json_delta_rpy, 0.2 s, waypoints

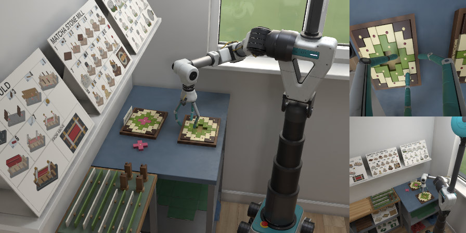R 94 -515 925, -2 2 -100, -38 -93 -1, 68, tips 0 -40 199, 35 20 200, -35 20 199. Base. Camera 1787 285 2198, -74 -39 -55, -46 89 0

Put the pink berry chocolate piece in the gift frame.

{"arm": {"position": {"x": 36.4, "y": -21.0, "z": 1.9}, "rotation": {"roll": -0.1, "pitch": -0.2, "yaw": -7.1}, "thumb": {"thumb_x": 0.0, "thumb_y": -0.3, "thumb_z": 0.0}, "index": {"index_x": 0.4, "index_y": 0.3, "index_z": 0.0}, "middle": {"middle_x": -0.4, "middle_y": 0.1, "middle_z": 0.0}}, "base": {"forward": -0.1, "left": -0.1, "turn_left": 0.0}}
